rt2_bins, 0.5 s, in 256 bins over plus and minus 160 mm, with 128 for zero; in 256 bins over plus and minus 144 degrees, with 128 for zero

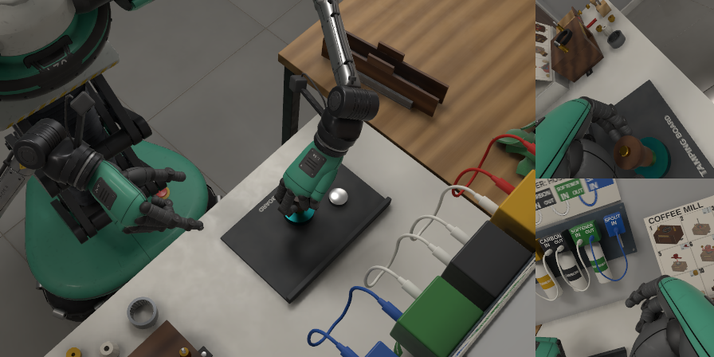R 527 11 258, 35 76 -54, 93 -32 16, 55, tips 15 -1 125, 15 94 126, 6 44 75, -10 40 66, -22 39 59. L 563 216 89, -2 9 -100, -12 99 9, 47, tips 16 -16 124, 23 -77 125, 6 -78 125, -10 -40 65, -22 -40 58. Base. Camera 946 -171 1128, -37 30 -88, 63 78 0

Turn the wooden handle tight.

0 136 184 53 121 137 133 109 128 128 128 128 128 128 128 128 128 128 128 128 128 128 128 128 128 128 128 128 173 131 128 128 128 128 128 128 128 128 128 128 128 128 129 129 129 128 128 128
